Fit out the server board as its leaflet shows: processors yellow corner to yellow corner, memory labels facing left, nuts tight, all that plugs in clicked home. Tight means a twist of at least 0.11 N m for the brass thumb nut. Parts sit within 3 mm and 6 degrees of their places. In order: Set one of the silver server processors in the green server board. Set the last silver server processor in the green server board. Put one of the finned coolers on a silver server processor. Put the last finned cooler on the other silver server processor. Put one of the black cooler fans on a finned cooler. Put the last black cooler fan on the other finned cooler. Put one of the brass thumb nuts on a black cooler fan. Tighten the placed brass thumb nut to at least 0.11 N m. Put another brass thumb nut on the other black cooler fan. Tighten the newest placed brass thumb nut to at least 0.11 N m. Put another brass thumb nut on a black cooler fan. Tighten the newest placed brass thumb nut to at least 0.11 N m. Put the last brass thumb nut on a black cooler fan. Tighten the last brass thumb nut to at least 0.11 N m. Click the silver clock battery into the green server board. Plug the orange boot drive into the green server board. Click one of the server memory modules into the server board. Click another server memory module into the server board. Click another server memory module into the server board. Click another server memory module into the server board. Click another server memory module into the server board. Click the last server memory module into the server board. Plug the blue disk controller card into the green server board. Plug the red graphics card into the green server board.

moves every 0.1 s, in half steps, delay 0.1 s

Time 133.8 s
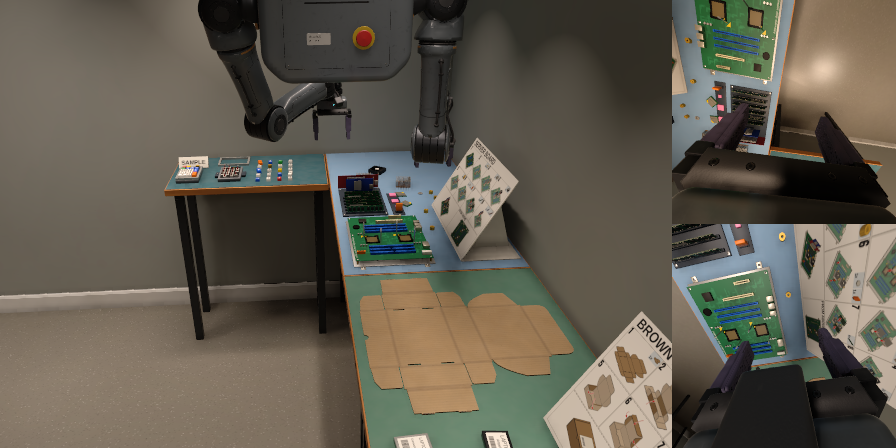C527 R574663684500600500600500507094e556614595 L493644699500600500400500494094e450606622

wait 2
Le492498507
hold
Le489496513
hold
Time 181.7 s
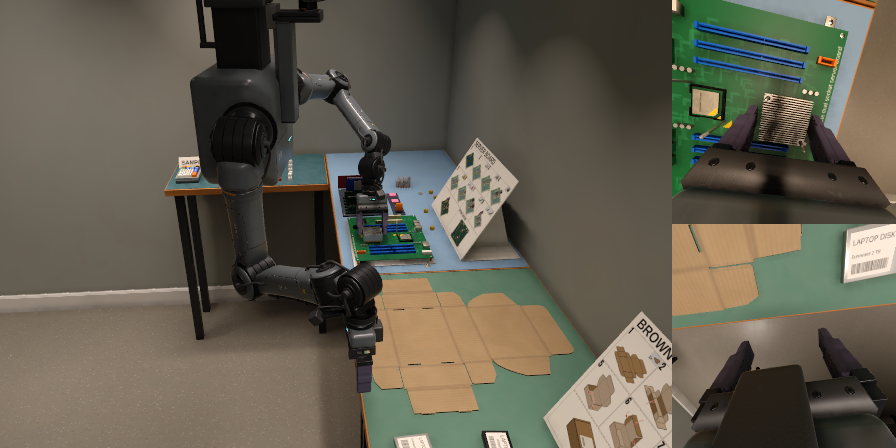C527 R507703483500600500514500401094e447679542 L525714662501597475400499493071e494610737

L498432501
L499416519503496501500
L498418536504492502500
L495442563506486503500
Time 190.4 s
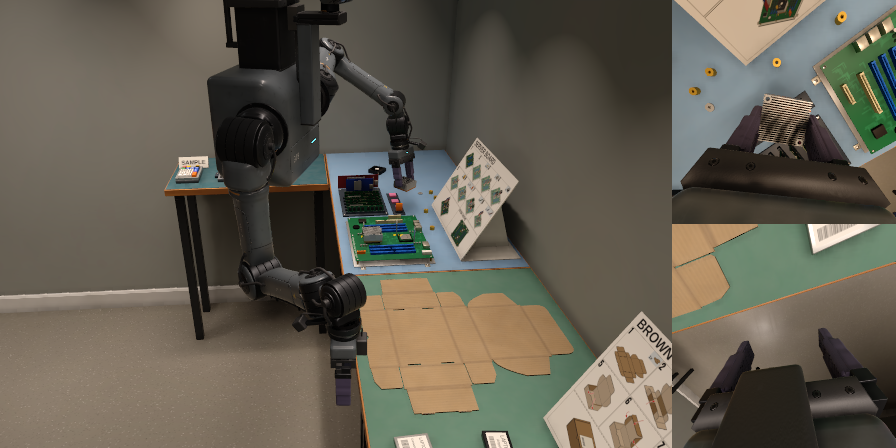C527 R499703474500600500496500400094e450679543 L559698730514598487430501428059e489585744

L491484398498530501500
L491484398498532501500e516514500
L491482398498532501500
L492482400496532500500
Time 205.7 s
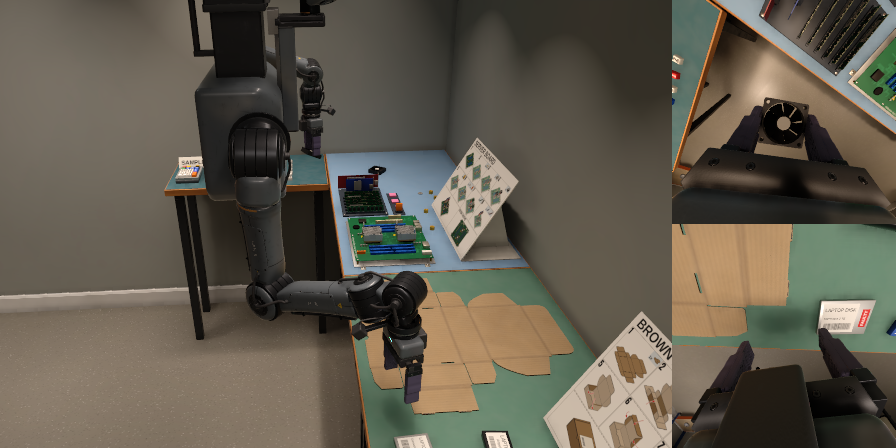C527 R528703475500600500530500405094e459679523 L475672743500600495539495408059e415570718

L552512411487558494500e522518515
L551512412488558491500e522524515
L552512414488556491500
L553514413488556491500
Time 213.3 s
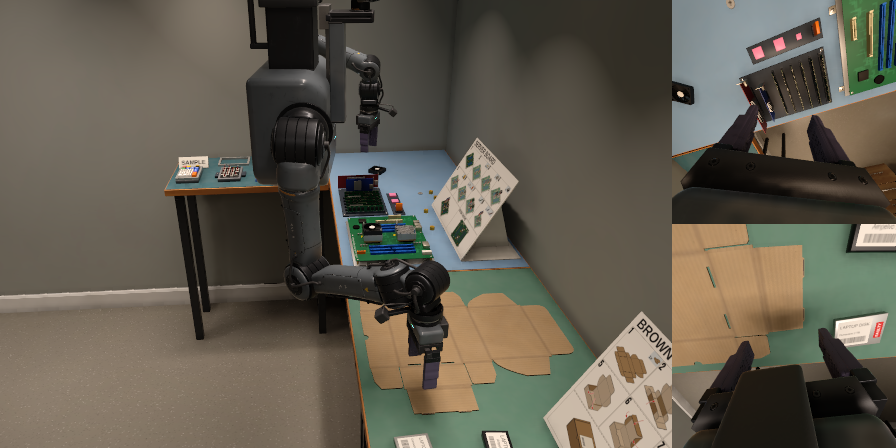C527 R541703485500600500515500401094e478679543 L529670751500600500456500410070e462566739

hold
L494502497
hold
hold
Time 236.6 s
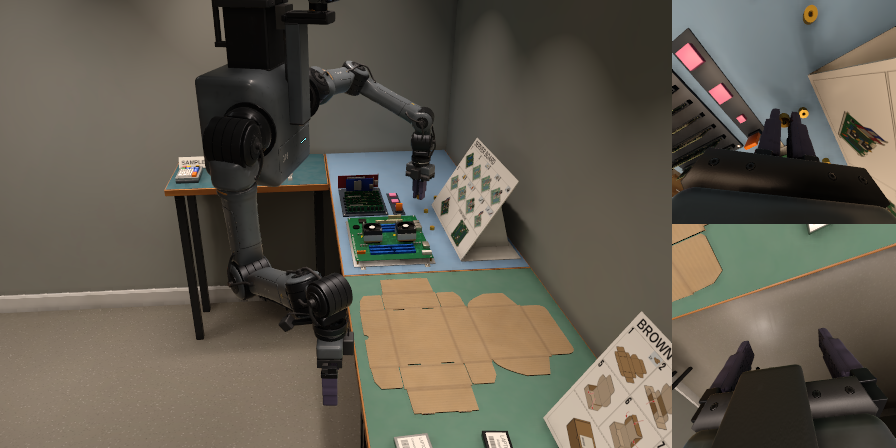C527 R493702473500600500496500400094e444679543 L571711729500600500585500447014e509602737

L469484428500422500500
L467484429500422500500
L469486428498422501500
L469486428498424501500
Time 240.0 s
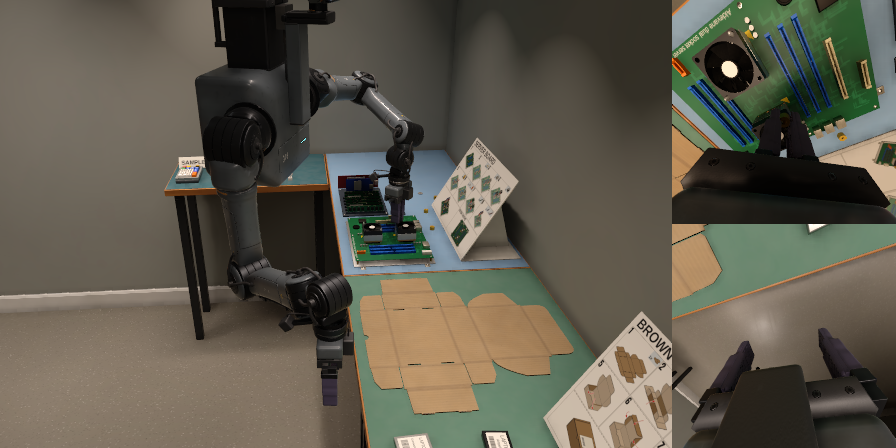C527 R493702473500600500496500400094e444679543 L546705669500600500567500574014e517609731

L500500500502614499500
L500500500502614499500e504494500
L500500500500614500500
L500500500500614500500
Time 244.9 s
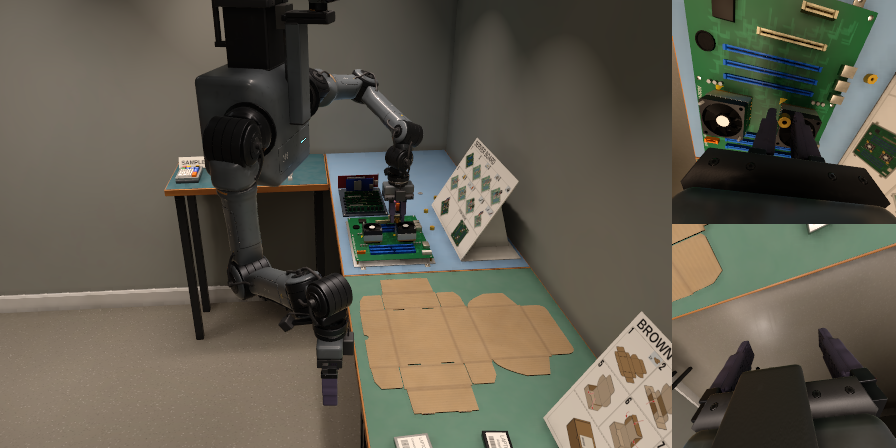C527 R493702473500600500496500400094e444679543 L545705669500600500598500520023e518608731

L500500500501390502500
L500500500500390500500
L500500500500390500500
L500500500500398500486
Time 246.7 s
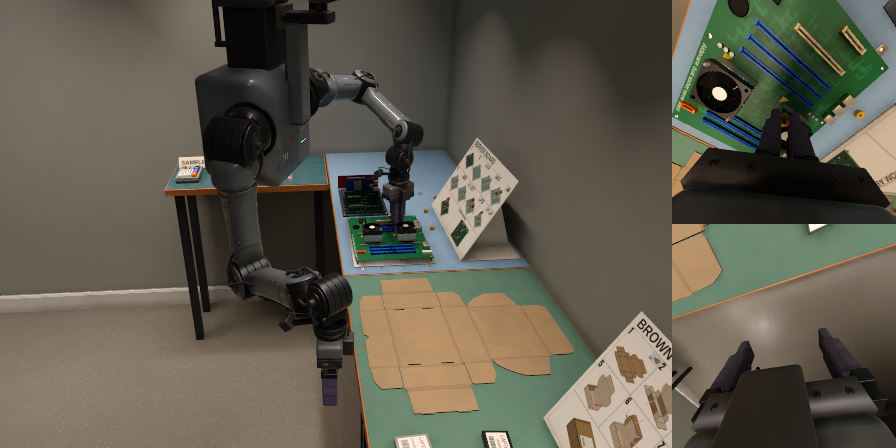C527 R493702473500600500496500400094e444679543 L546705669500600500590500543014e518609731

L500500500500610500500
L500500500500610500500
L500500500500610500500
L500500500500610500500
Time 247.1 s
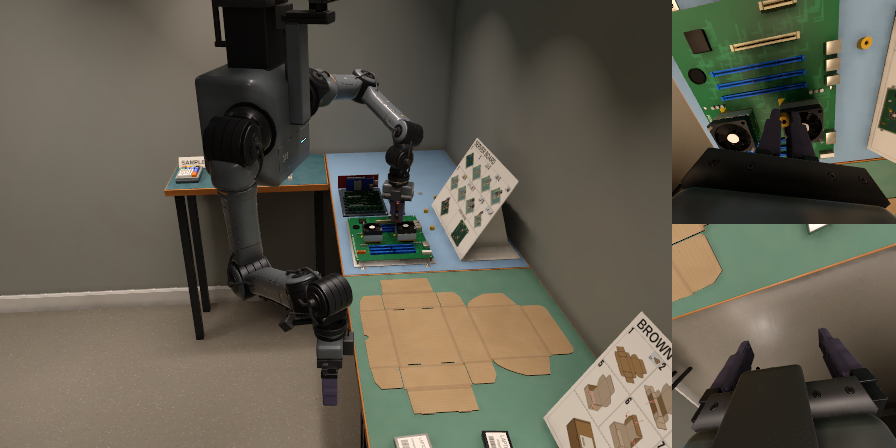C527 R493702473500600500496500400094e444679543 L546705669500600500592500462014e518608731

L500500500500610500500
L500500500500610500500
L500500500500610500500
L500500500500610500500
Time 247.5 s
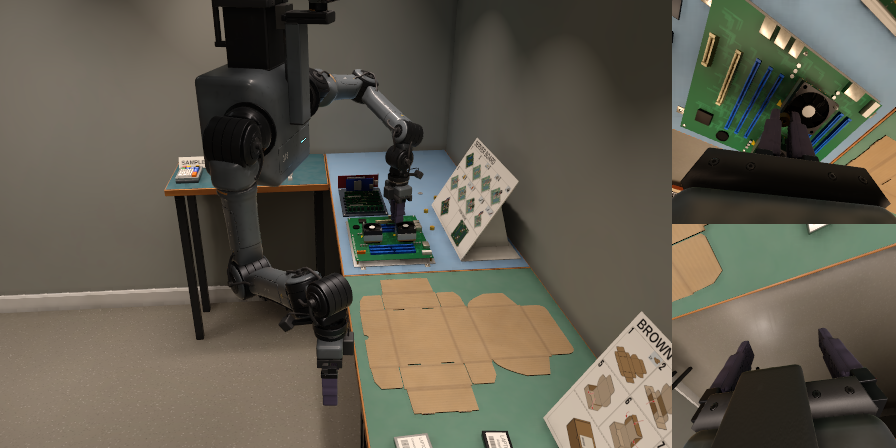C527 R493702473500600500496500400094e444679543 L545705669500600500533500406014e518608731

L500500500500610500500e504490500
L500500500500610500500
L500500500500610500500
L500500500500610500500
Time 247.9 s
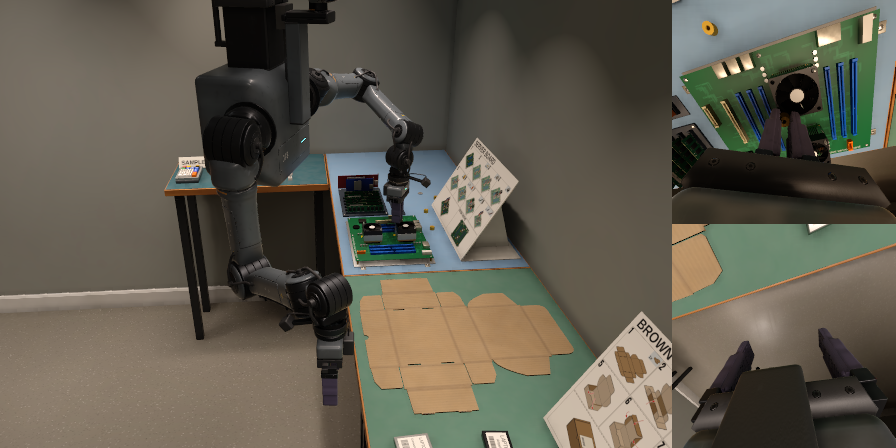C527 R493702473500600500496500400094e444679543 L545705669500600500451500413014e519607731

L500500500500610500500
L500498500500610500500
L500498500500612500500
L500498500500612500500
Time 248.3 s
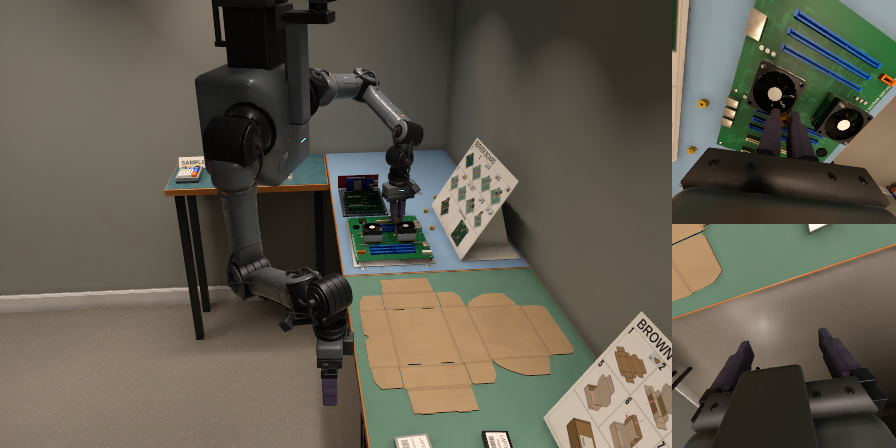C527 R493702473500600500496500400094e444679543 L546705669500600500402500478014e519607731

L500498500500610500500
L500498500500610500500
L500498500500602500510
L500498500500562500509
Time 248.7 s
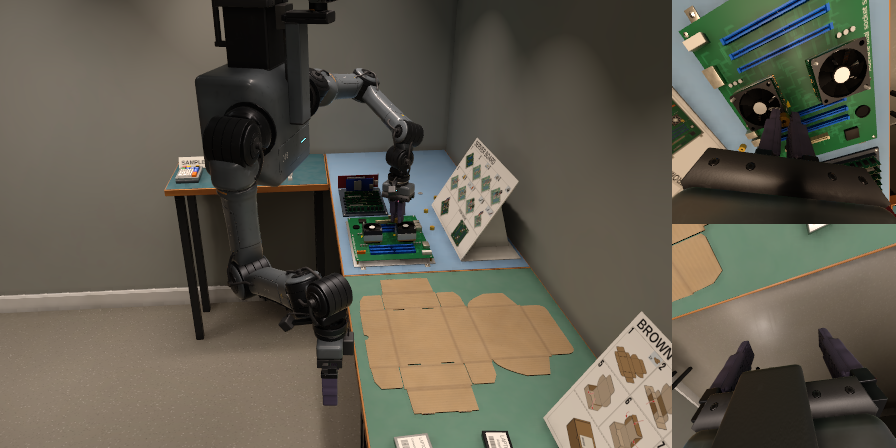C527 R493702473500600500496500400094e444679543 L546705669500600500419500559014e519608731

L500498500500522500500
hold
hold
L500500500
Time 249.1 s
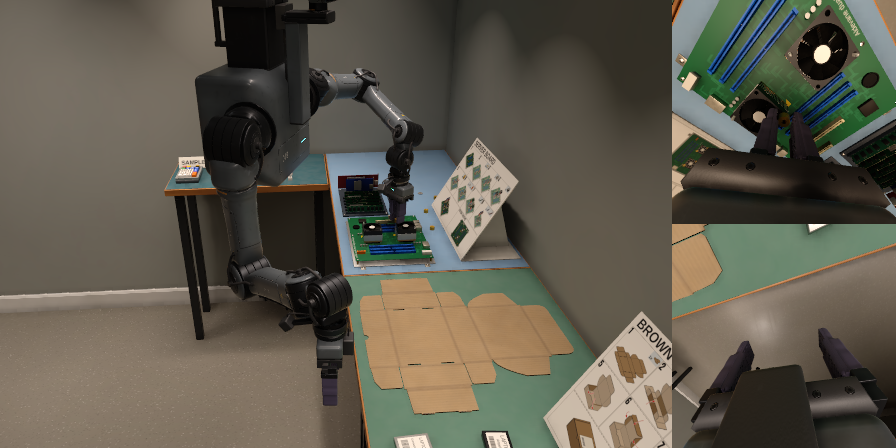C527 R493702473500600500496500400094e444679543 L546705669500600500439500579023e519607731

hold
hold
L500500500500454500500
L500500500500406500500
L500500500500390500500
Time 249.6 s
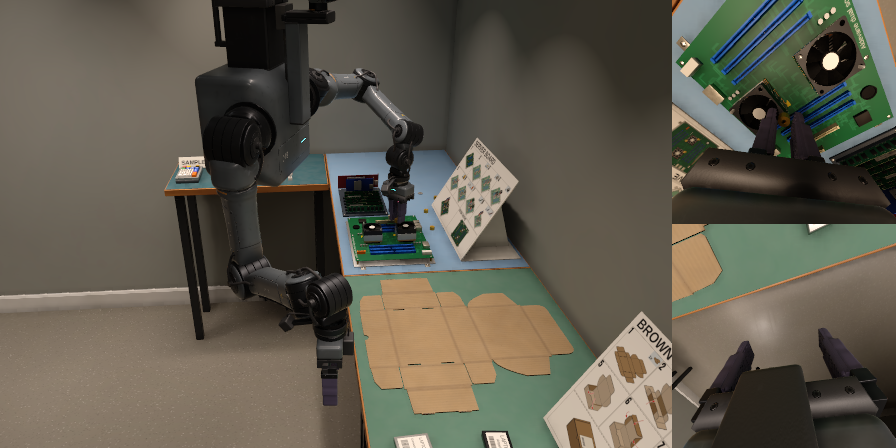C527 R493702473500600500496500400094e444679543 L545705669500600500421500562023e519608731

L500500500500390500500e503492501
L500500500500390500500
L501500502500390500500
L498502501500390500500
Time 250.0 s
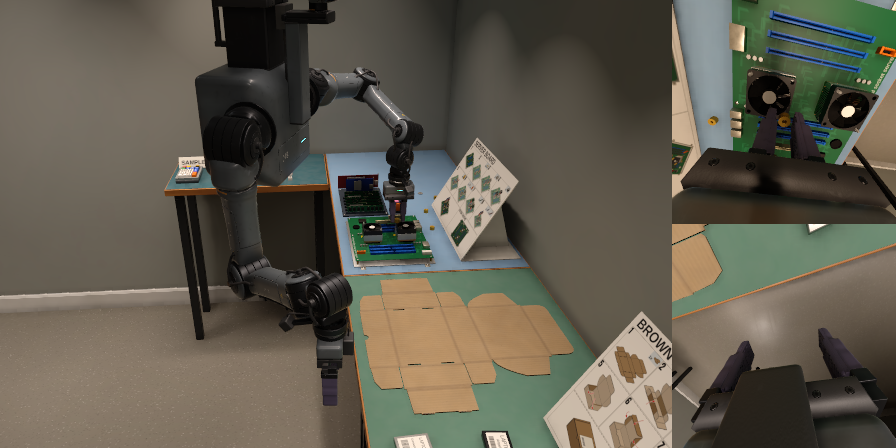C527 R493702473500600500496500400094e444679543 L546705669500600500402500482023e519607731

L500500500500390500500
L500500500500390500500
L500500500500390500500
L500500500500390500500
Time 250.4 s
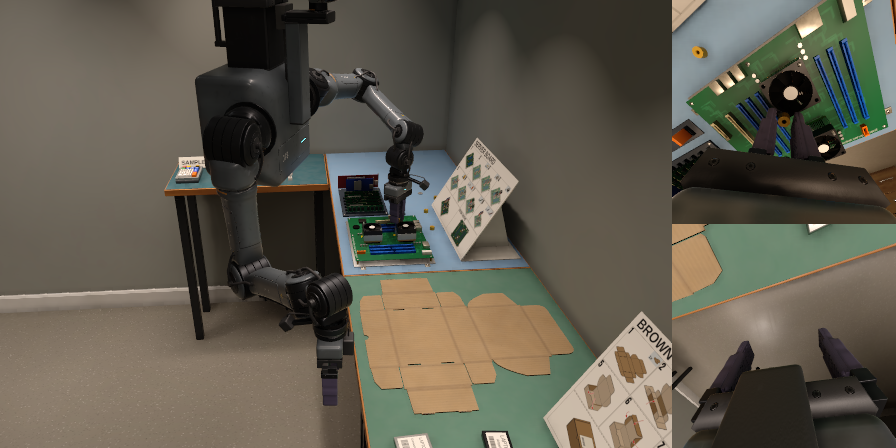C527 R493702473500600500496500400094e444679543 L545705669500600500448500415023e518607731

L500500500500390500500
L500500500500390500500
L500500500500390500500
L500500500501390502500
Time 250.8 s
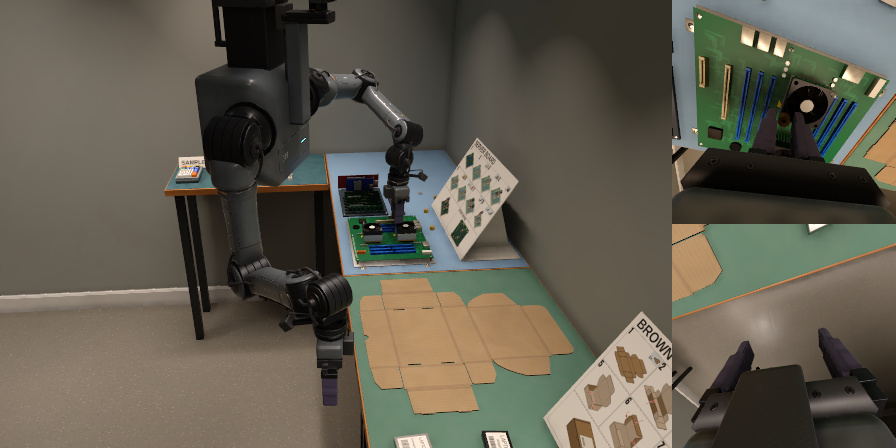C527 R493702473500600500496500400094e444679543 L546705669500600500529500404023e518608731

L500500500501390502500
L500500500500390500500
L500500500500390500500e501494502
L500500500500390500500
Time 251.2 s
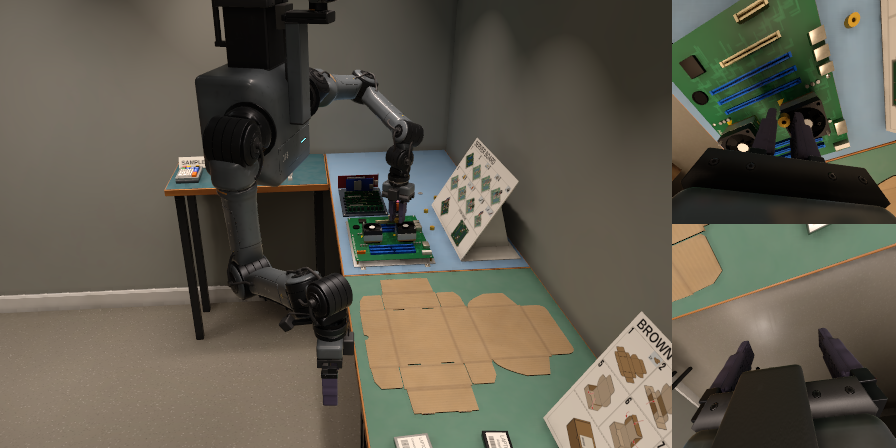C527 R493702473500600500496500400094e444679543 L545705669500600500591500458023e518609731

L502500499500390500500
L499502498500390500500
L500500500500390500500
L500500500500390500500
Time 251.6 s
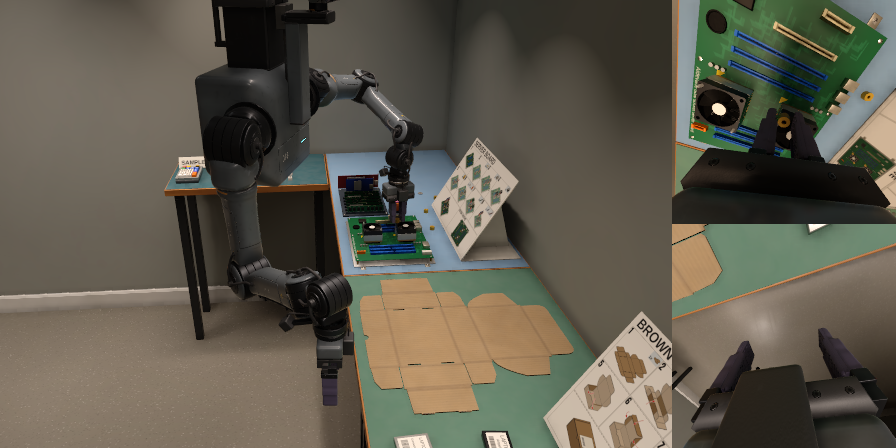C527 R493702473500600500496500400094e444679543 L546705669500600500587500549023e518609731

L500500500500390500500
L500500500500390500500
L500500500500398500487
L500500500500436500500
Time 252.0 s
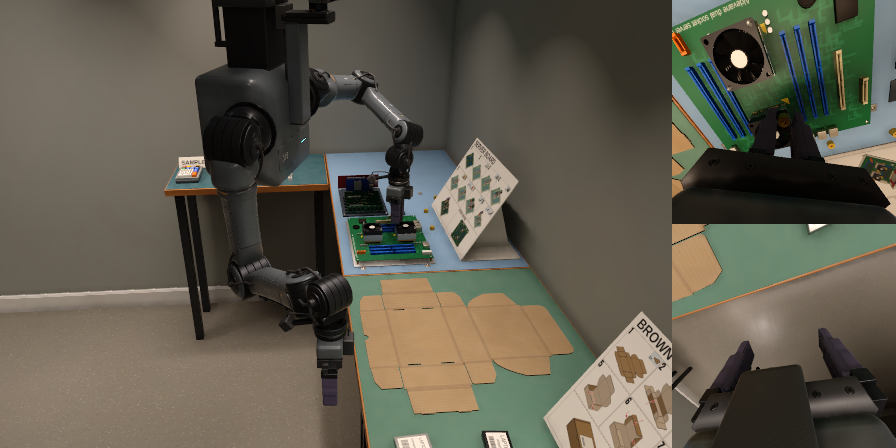C527 R493702473500600500496500400094e444679543 L546705669500600500532500595023e518609731

hold
hold
L500500500500500500500
hold
L500500500500500500495
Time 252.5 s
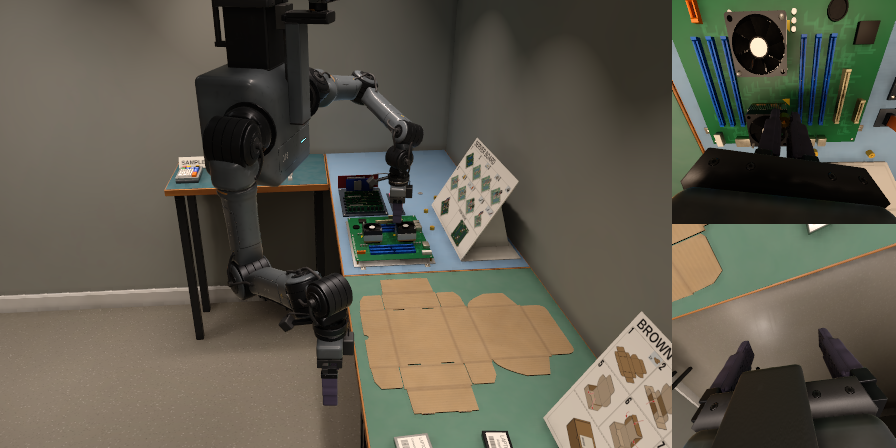C527 R493702473500600500496500400094e444679543 L546705669500600500514500599014e518609731

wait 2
L500500500500546500500
L500500500500594500500
L500500500500610500500e504490500
L500500500500610500500
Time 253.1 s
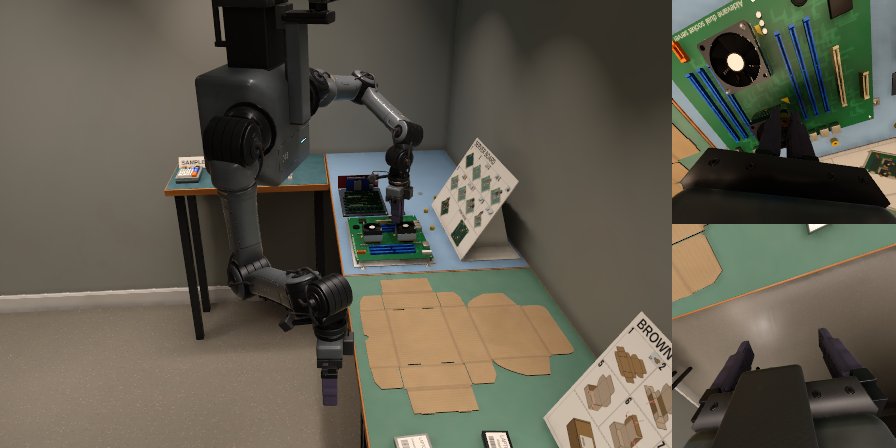C527 R493702473500600500496500400094e444679543 L546705669500600500556500583014e517609731

L500500500500610500500
L500500500500610500500
L500500500500610500500
L500500500500610500500
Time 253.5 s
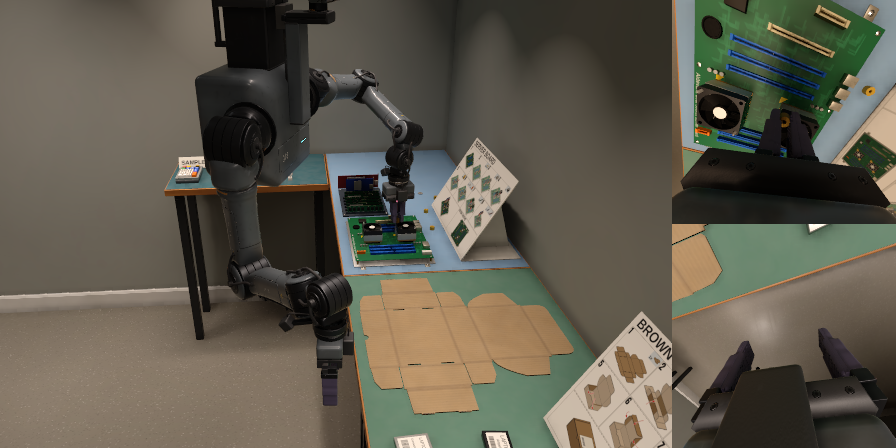C527 R493702473500600500496500400094e444679543 L546705669500600500599500513014e518608731

L500500500500610500500
L500500500500610500500
L500500500500610500500
L500500500500610500500
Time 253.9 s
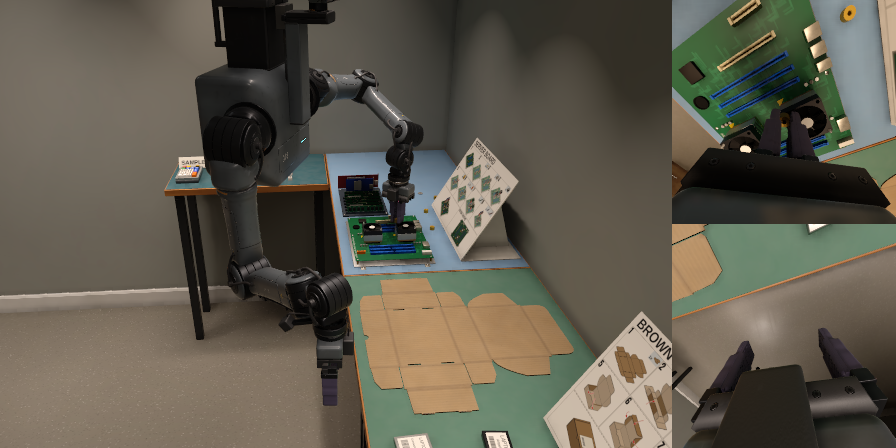C527 R493702473500600500496500400094e444679543 L545705669500600500576500435014e518608731

L500500500500610500500
L500500500500610500500
L500500500499610498500
L500500500499610498500
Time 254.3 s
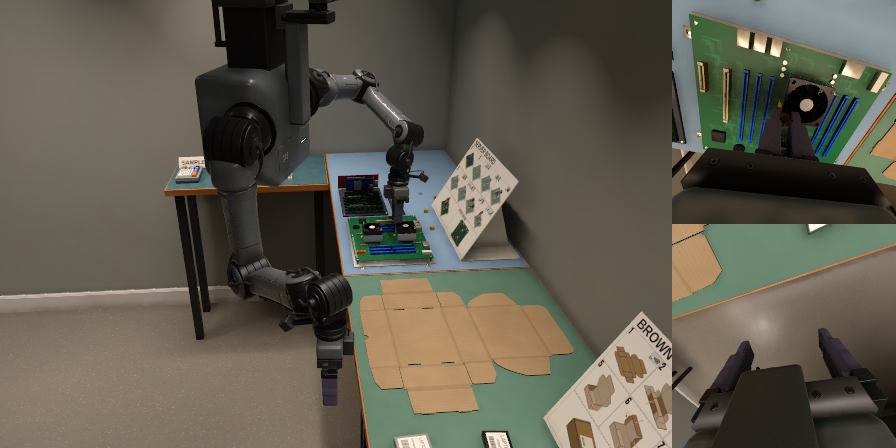C527 R493702473500600500496500400094e444679543 L545705669500600500502500400014e518609731

L500500500500610500500e504492500
L500500500500610500500
L500500500500610500500
L500500500500610500500
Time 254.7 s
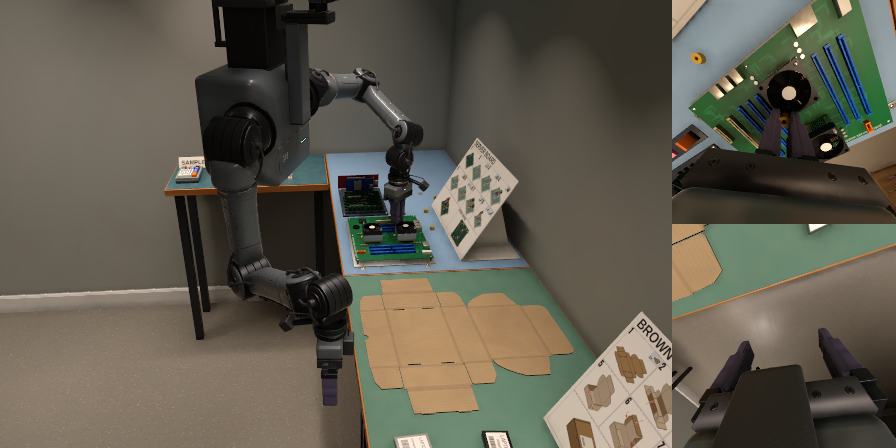C527 R493702473500600500496500400094e444679543 L545705669500600500420500440014e519608731

L500500500500610500500
L500500500500610500500
L500500500500610500500
L500500500500610500500
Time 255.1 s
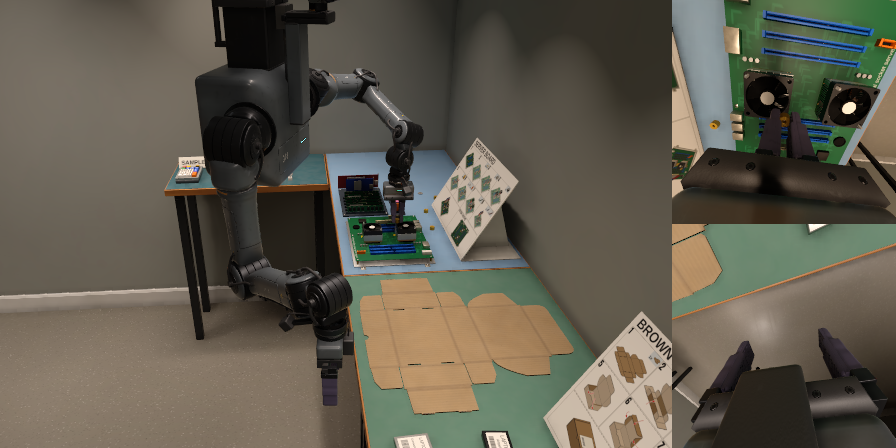C527 R493702473500600500496500400094e444679543 L546705669500600500400500509014e519608731

L500500500500612500500
L500500500500604500510e503492501
L500500500500564500509
hold
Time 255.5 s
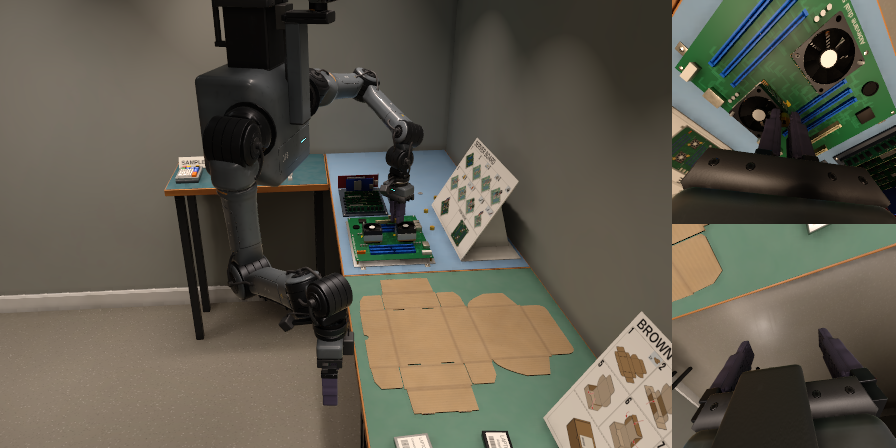C527 R493702473500600500496500400094e444679543 L546705669500600500436500576014e519607731

hold
hold
hold
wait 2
L500500500500454500500
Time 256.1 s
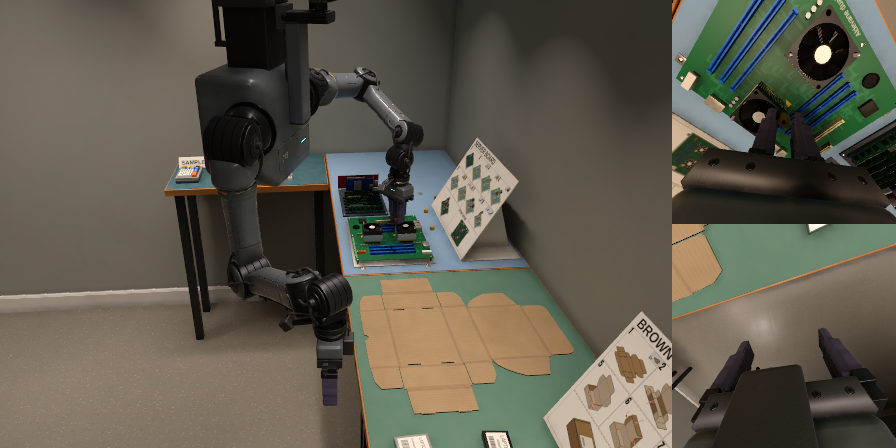C527 R493702473500600500496500400094e444679543 L546705669500600500438500579023e519607731

L500500500500408500500
L500500500500392500500
L500500500500390500500
L500500500500390500500
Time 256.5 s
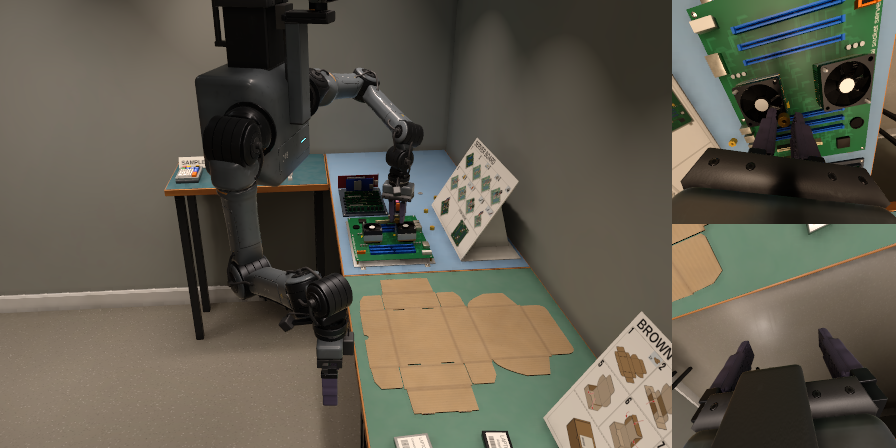C527 R493702473500600500496500400094e444679543 L545705669500600500403500524023e519607731

L500500500500390500500
L498500501500390500500
L500500500500390500500
L500500500500388500500e503496498
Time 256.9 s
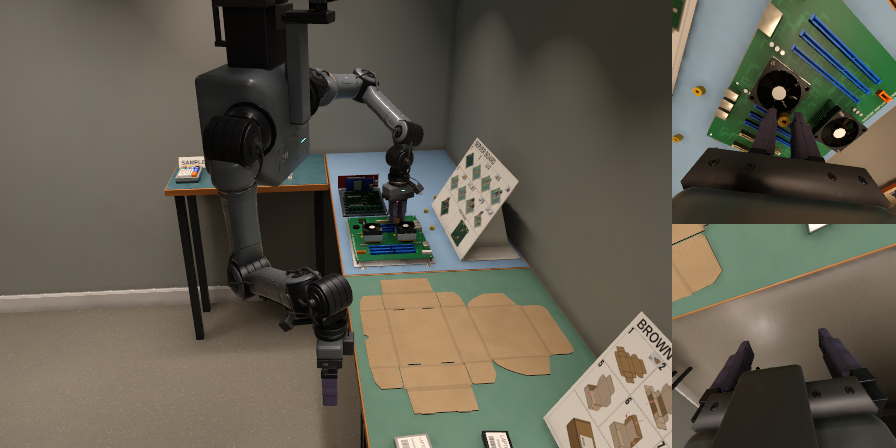C527 R493702473500600500496500400094e444679543 L545705669500600500417500444023e518608731

L500500500500390500500
L502498499500390500500
L500500500500390500500
L500500500500390500500
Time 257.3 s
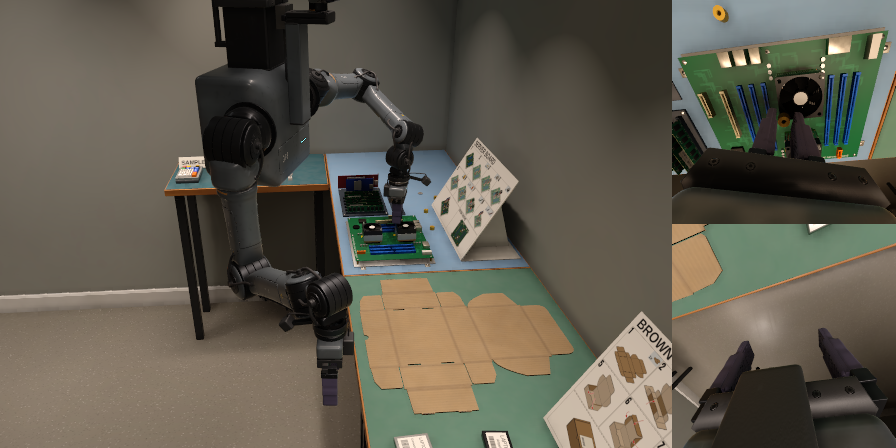C527 R493702473500600500496500400094e444679543 L546705669500600500487500401023e519607731

L498500501500390500500
L500500500500390500500
L500500500501390502500
L500500500501390502500
